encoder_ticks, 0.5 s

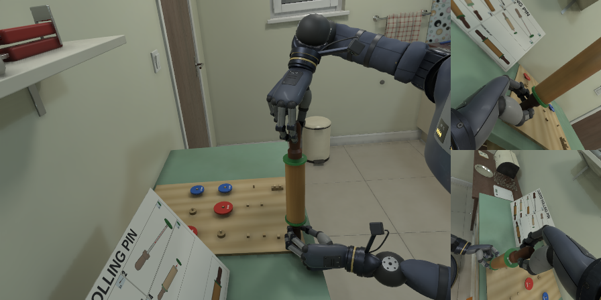R joints 108 32 -83 114 94 -65 28, 436 14 338, 1 -1 -100, 52 85 0, 18, tips 15 30 124, 24 62 125, 6 62 125, -10 41 57, -22 41 51. L joints -25 2 -21 112 -71 -1 151, 436 18 61, 56 -83 -5, -83 -56 -2, 18, tips 16 -28 124, 24 -62 125, 7 -62 125, -10 -43 56, -22 -42 50. Torso joints 729. Base. Camera 447 639 629, 21 -87 -45, -98 -17 -11
3278,2414,1100,3345,3115,1303,2367,18,15,30,124,24,62,125,6,62,125,-10,41,57,-22,41,51,1768,2067,1813,3328,1244,2035,3764,18,16,-28,124,24,-62,125,7,-62,125,-10,-43,56,-22,-42,50,729,0,0,2048

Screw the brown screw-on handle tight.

3433,2252,990,3360,3000,1040,3165,3,18,44,121,23,56,123,6,56,123,-10,42,56,-21,41,51,1769,2070,1811,3326,1244,2030,3764,3,13,-45,119,23,-54,123,6,-52,120,-11,-43,55,-22,-42,50,728,0,0,2048
